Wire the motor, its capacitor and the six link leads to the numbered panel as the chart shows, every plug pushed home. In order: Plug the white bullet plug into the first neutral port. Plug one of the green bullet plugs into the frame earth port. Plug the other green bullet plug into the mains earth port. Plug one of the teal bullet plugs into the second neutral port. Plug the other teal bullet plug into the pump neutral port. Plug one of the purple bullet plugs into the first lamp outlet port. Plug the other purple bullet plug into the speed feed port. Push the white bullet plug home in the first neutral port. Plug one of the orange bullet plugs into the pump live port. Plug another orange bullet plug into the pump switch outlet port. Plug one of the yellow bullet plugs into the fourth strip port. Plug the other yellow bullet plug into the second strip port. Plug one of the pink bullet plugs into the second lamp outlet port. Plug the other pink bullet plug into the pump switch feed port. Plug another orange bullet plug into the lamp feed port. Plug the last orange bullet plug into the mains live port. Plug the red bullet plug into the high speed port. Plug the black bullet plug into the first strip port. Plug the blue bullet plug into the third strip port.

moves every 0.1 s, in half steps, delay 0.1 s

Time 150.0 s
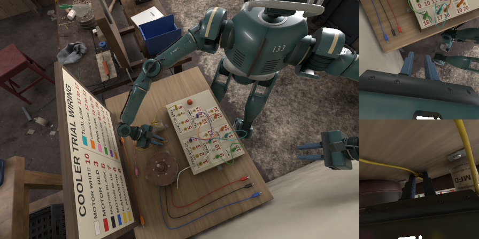C565 R460708311570571492511500599014e458644376 L598656283449585511521500598026e686624320

hold
hold
hold
R502464502
R505426503
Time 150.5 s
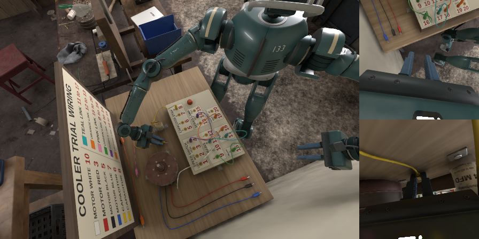C565 R461707311570571492511500599012e458644376 L598656283449585511521500598026e686624320

R508398509500500502500
R514388512500498500500e475440541
R517384517491492504500e474436549
R522388520477484508500
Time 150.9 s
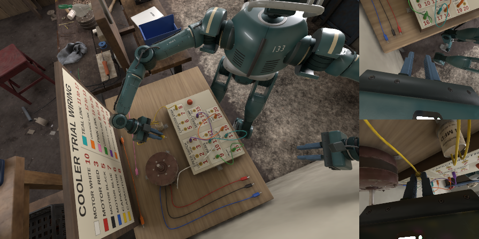C565 R463685312569572492510502599012e452633384 L598656283449585511521500598026e686624320

R524402522460472513500
R524418520447464520500
R524434520443460524500
R527444524442458529500
